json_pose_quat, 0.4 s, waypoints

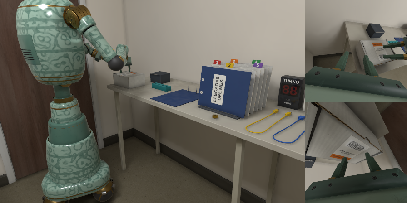R 471 -117 120, 46 41 -79, -69 73 -2, 55. L 488 72 167, 62 -53 -58, -58 -80 11, 45. Base. Camera -737 -1375 437, 73 60 -32, 63 -78 -5
{"right": {"position": [0.471, -0.117, 0.120], "rotation": [0.307, -0.353, 0.877, 0.113], "gripper": 0.055}, "left": {"position": [0.488, 0.072, 0.167], "rotation": [0.190, 0.853, -0.250, 0.417], "gripper": 0.045}, "base": [0.000, 0.000, 0.000]}

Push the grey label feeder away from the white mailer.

{"right": {"position": [0.482, -0.130, 0.125], "rotation": [0.281, -0.332, 0.878, 0.202]}, "left": {"position": [0.487, 0.072, 0.167]}}
